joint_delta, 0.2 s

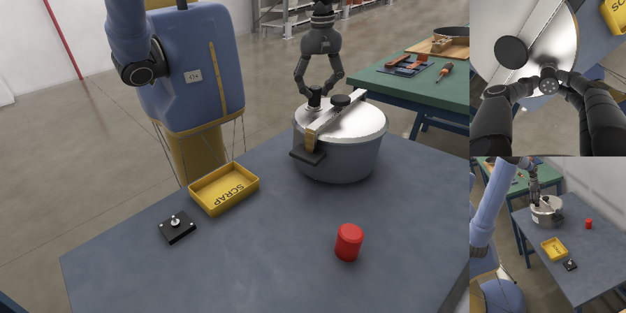R joints 148 -1 -122 110 -39 44 -25, 574 178 991, 0 -1 -100, -65 -76 0, 25, tips 0 -24 175, 15 22 177, -15 25 177. Torso joints 465. Base. Camera 1106 -405 1322, -72 37 -59, 52 85 -10

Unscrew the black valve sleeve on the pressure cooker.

R527485470505556513255486t500535482i500473489m500473490 B500500500
